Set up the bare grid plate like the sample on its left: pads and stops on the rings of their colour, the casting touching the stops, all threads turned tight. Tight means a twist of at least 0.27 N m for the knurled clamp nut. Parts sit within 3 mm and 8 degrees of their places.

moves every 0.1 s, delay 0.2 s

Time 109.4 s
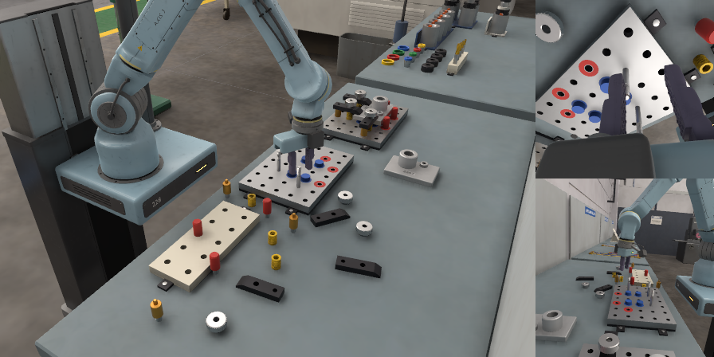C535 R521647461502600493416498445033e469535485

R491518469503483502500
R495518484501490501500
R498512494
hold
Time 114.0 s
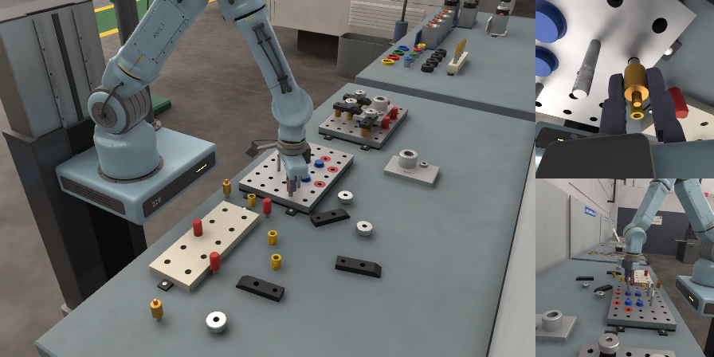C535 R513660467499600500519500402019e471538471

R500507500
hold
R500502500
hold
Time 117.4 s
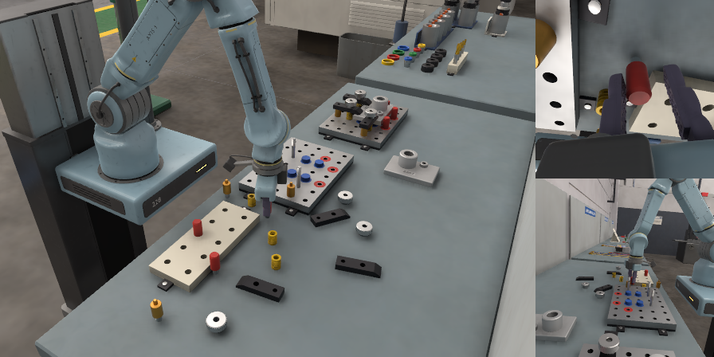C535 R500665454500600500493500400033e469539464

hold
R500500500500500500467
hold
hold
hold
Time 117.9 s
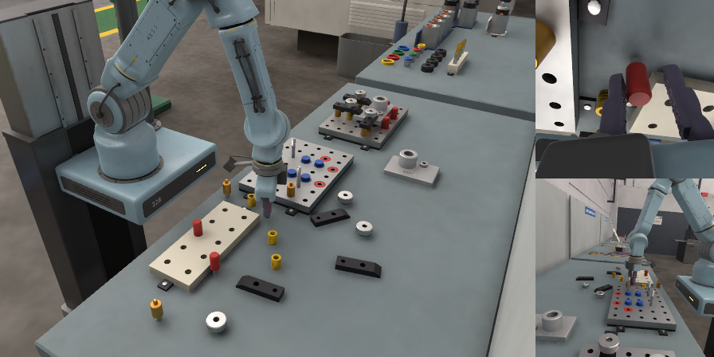C535 R500665454500600500493500400032e469539464

hold
hold
R500497500
R500483500
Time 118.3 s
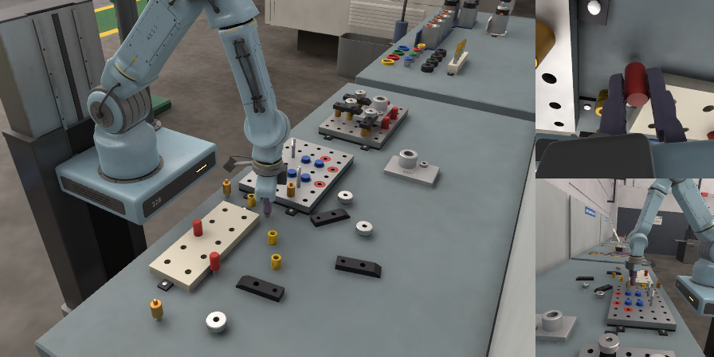C535 R500665454500600500493500400019e469539464

R501466501
R505455505
R513453510
R525462519
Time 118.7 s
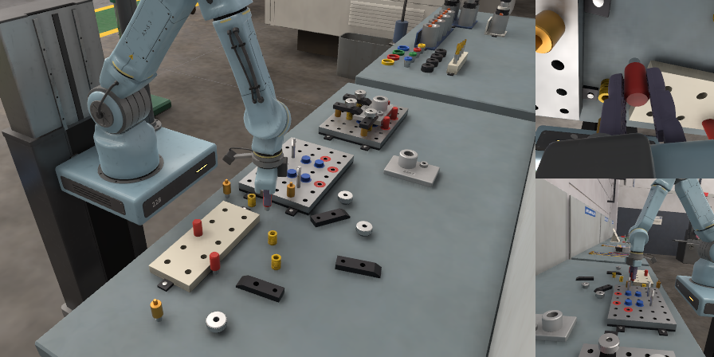C535 R500658454500600500493500400019e463534466

R535473527
R541480530
R541481531
R541482531
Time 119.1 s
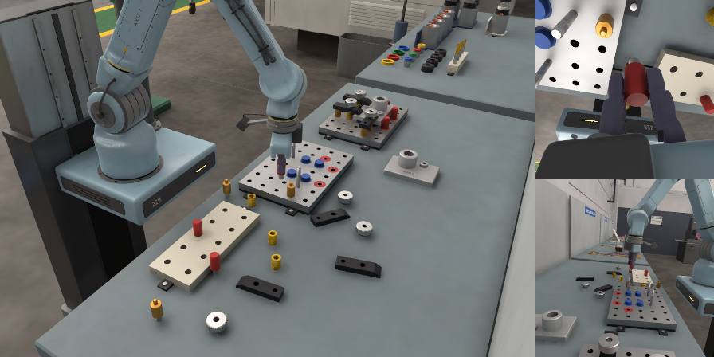C535 R510641462500600500493500400019e457529474

R540486530
R529505522
R517526513
R508539505
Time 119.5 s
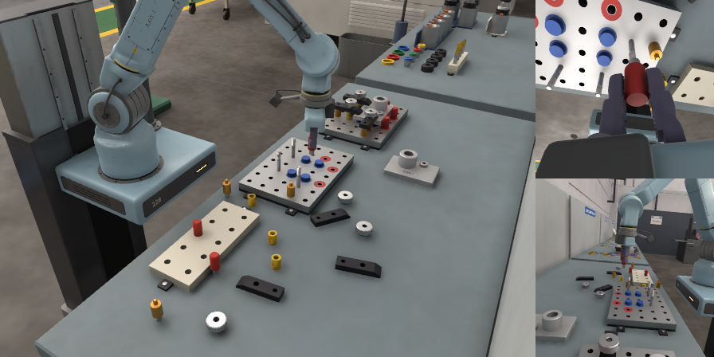C535 R526634474500600499493499400019e463532480

R503542501
R500538499
R499530499
R499517500
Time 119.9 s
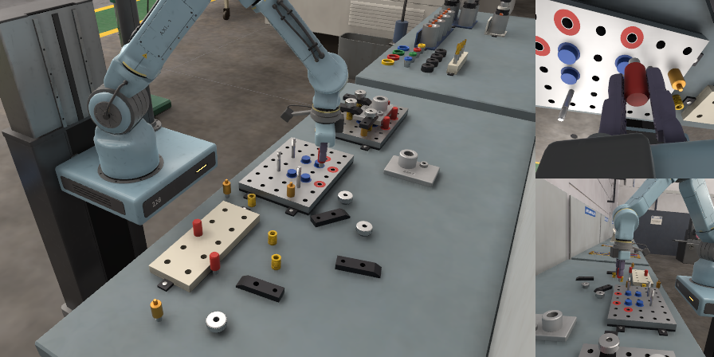C535 R532646480500600500493500400019e474539480

R500507500
R500501500
hold
hold
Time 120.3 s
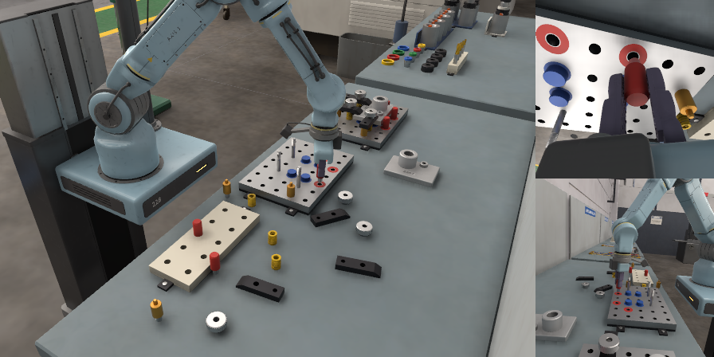C535 R532657479500600500493500400019e479544480

hold
R500502500
R499504501501500500500
R499505501
R500505500
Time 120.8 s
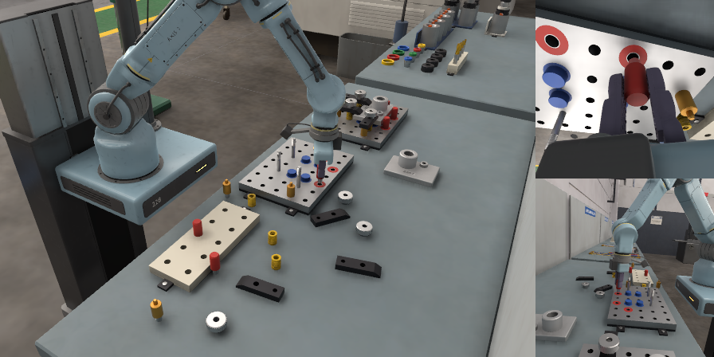C535 R532658479500600500493500400019e479544480

R500506500
R500507500
R500508500
R500508500
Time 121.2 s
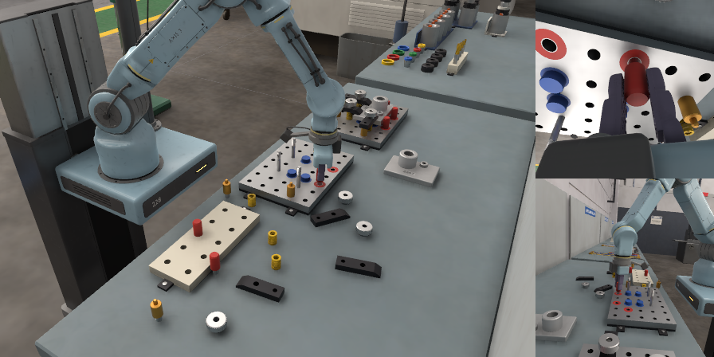C535 R532660480500600500493500400019e480545479

R500505500
hold
hold
R499501500500500500514
hold
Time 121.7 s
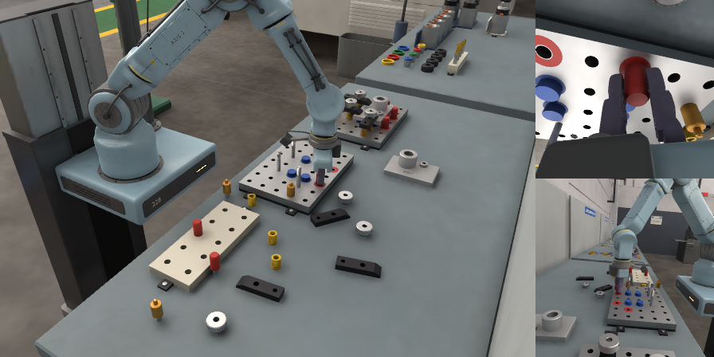C535 R532663480500600500493500400019e482547479

hold
hold
R501494500
R501484501
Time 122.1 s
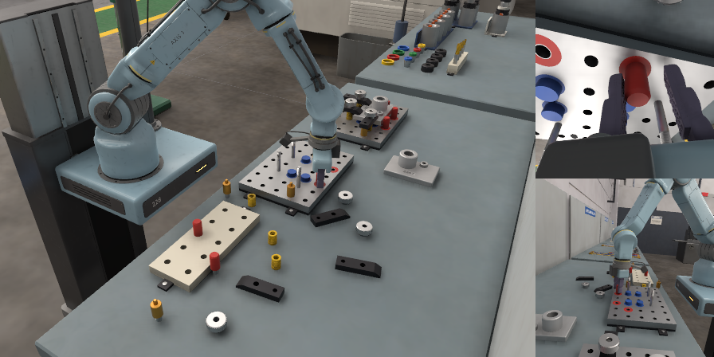C535 R532663480500600500493500400033e482547479

R500472501
R499462500
R489464499500503501500
R472476498501508503500
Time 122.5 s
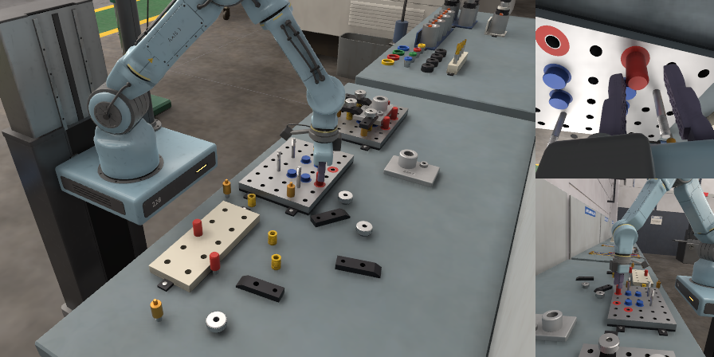C535 R532656480500600500493500400033e479543480

R459490497502511504500
R453501496502512504500
R451507496502513504500
R450508496502514505500
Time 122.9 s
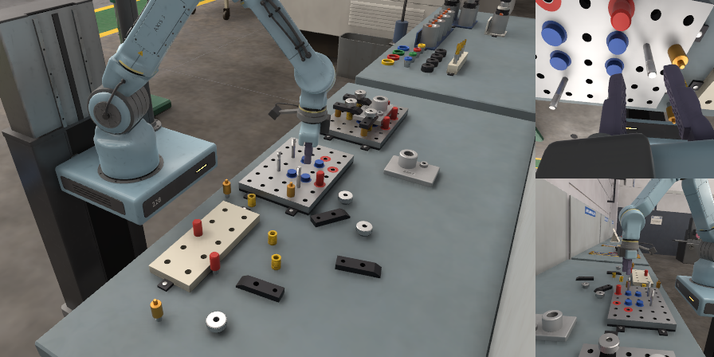C535 R521645479497600502482501402033e467534480

R449508495501514505500
R449509496501513505500
R450509496502513504500
R451508496502513504500
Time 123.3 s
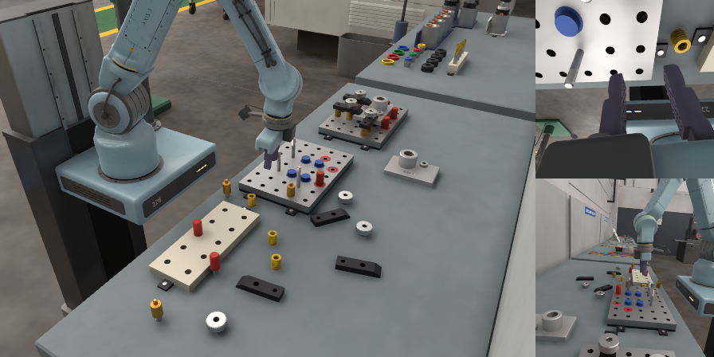C535 R500649477491599505462501407033e459529479

R460511497501510504500
R475516498501506503500
R489514498501503502500
R496507499
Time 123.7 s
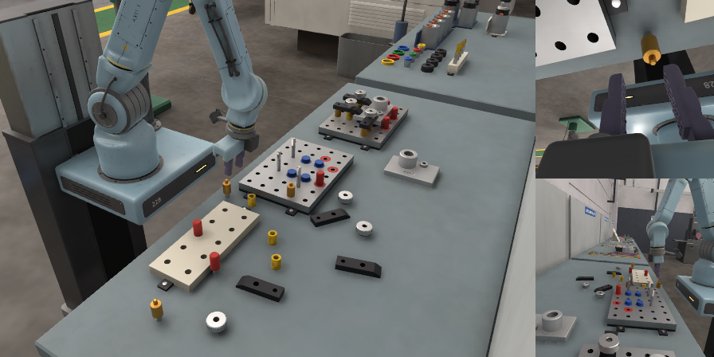C535 R480652475487599509447501415033e454527477

hold
hold
hold
R500504499499500500500
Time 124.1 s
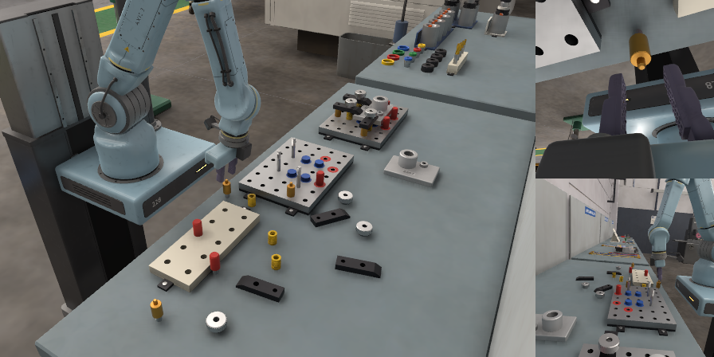C535 R476656474486598511444501417033e457529475

R499509498
R499512498
R500513499
R500514500
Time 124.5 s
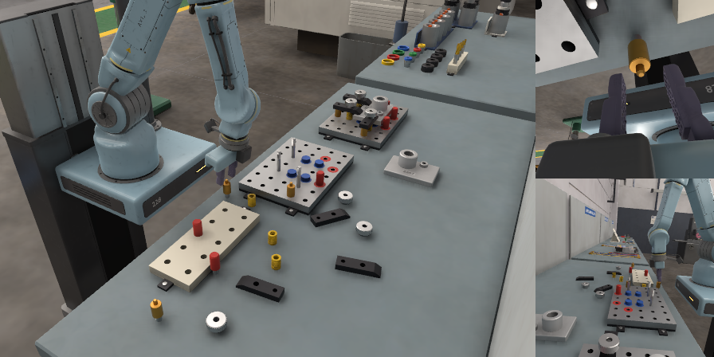C535 R476659474486598510444500417033e459530474

R499513499
R499510498
R499506499
R500503500
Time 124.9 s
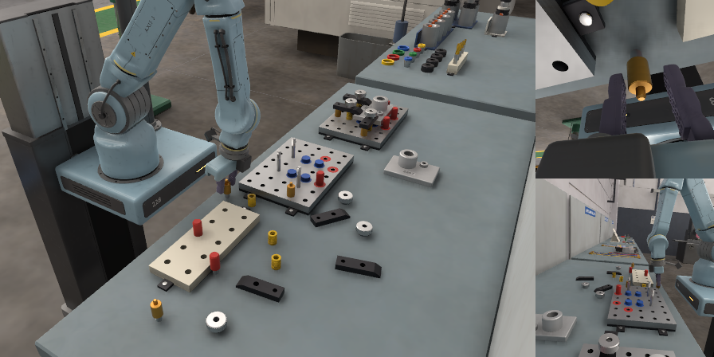C535 R475665473485598510444500417033e465534471

R500501500
hold
hold
R500500500500501500467
hold
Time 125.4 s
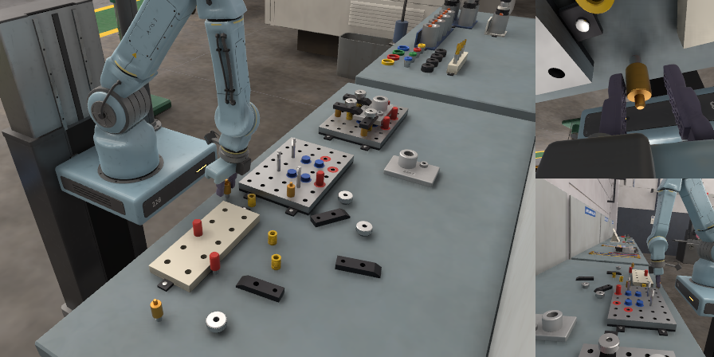C535 R475666473486598510444500417033e467535470

hold
hold
hold
hold
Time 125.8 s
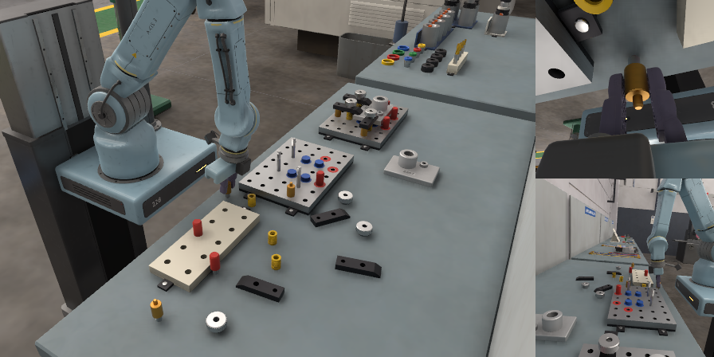C535 R475666473486598510443500418019e467535470

R500491500
R500477500
R507471508
R519476521
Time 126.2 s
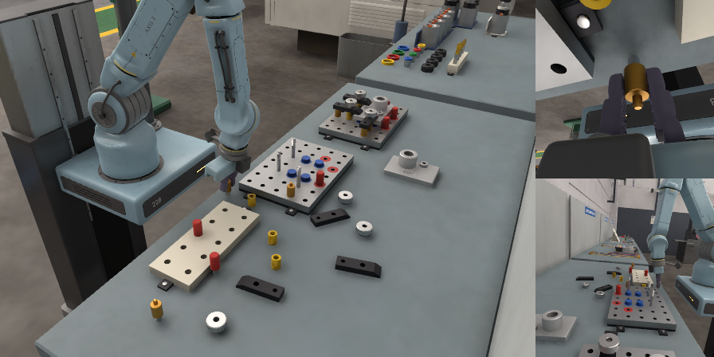C535 R475663473486598510443500418019e465534471

R529485532
R533493536
R535496537
R535497538
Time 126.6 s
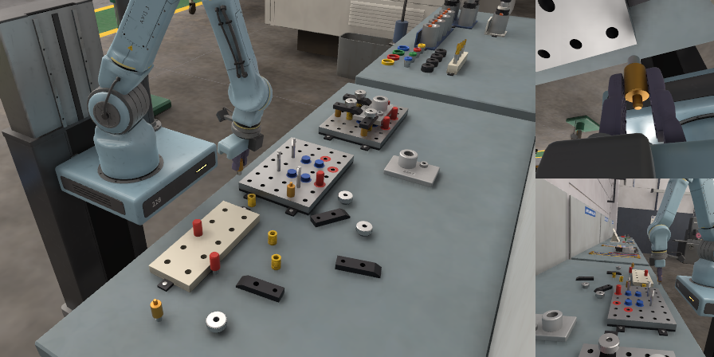C535 R484654483485598509443499418019e458529480

R528502532
R518510520
R509513509
R503508503
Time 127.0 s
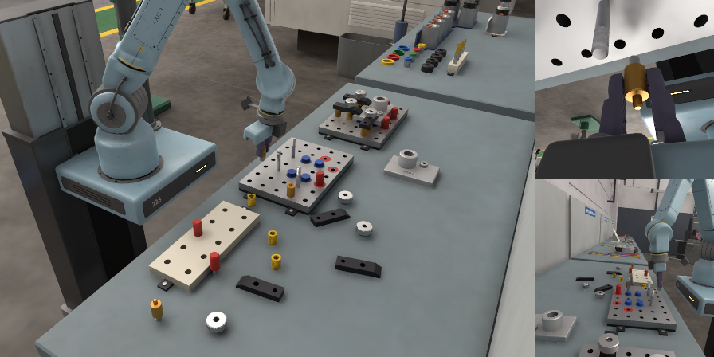C535 R497655498485598509443499418019e464532489

R501503500
hold
hold
hold
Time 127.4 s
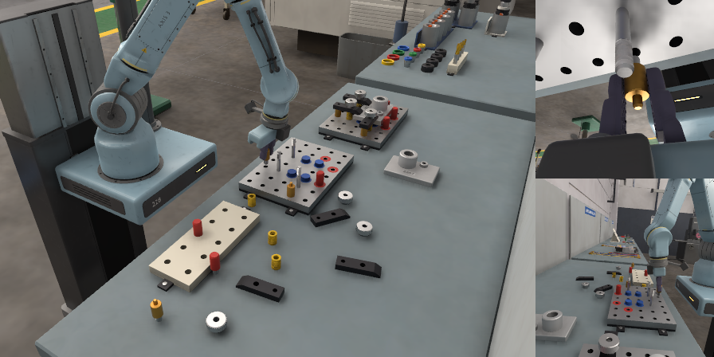C535 R499658499486598510443500418019e469535490

R499502499
R498504499
R498505500
R499505500
R500506500
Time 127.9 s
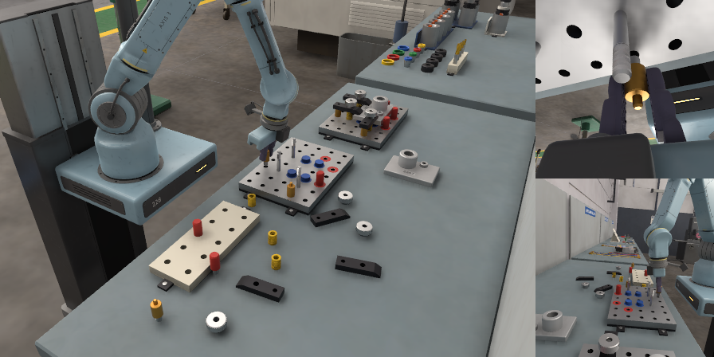C535 R499658499486598510443500418019e469535490

R500508500
R500509500
R500508500
hold
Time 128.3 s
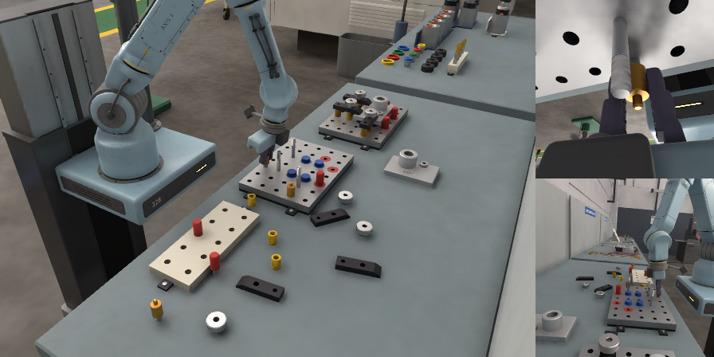C535 R498662499486599510443500418019e472537490

hold
R500501500500500500514
hold
hold
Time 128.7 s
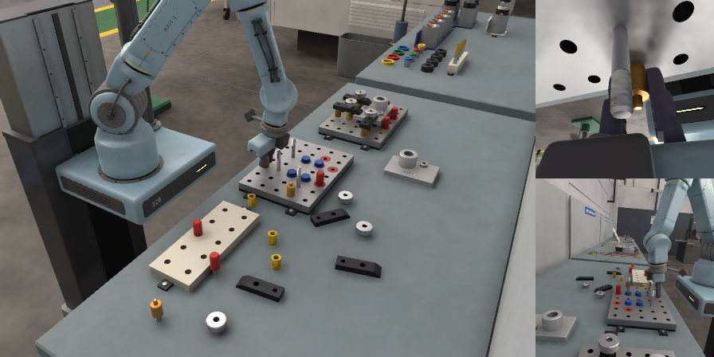C535 R498663499486599510443500418019e473538490

hold
R499498500
R500489500
R500477500
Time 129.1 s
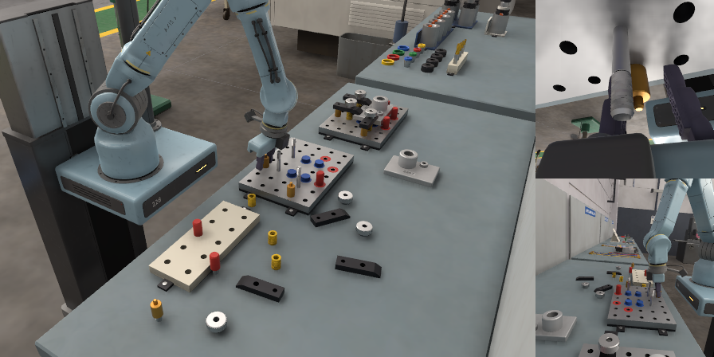C535 R498664499486599510443500418033e473538490

R499467498
R495464492
R487477476
R479494461
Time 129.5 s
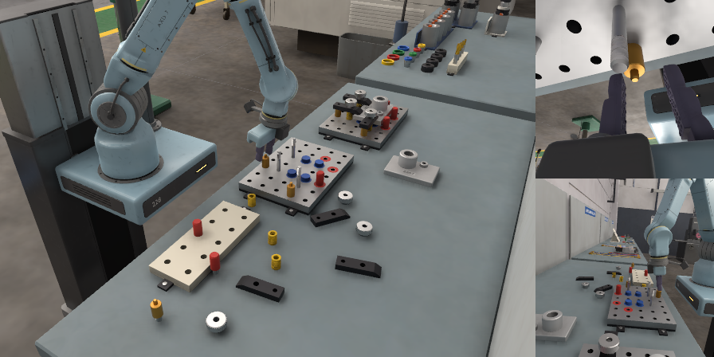C535 R498657499486599510443500418033e466533490

R476502454
R475502453
R474503453
R475503453499499500500
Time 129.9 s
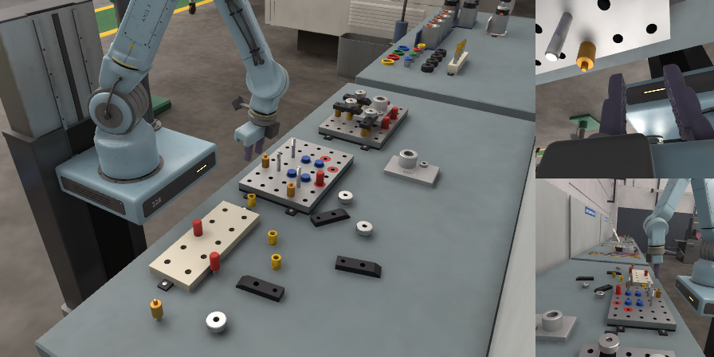C535 R491649484486598510443500418033e457528483

R475502453
R474502453
R475503453500500500500
R475503453
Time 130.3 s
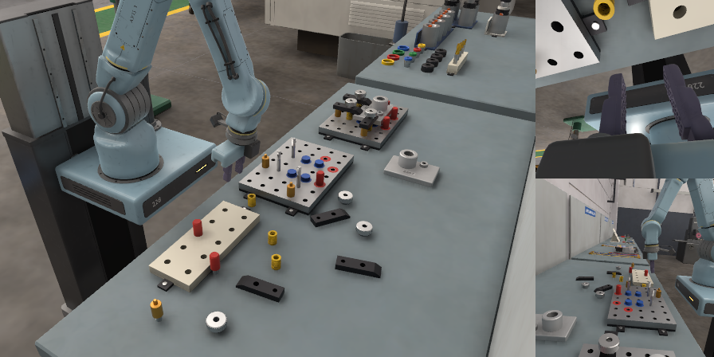C535 R480650463486599510444500417033e453527473

R475502453
R476503456
R482510468
R490515482
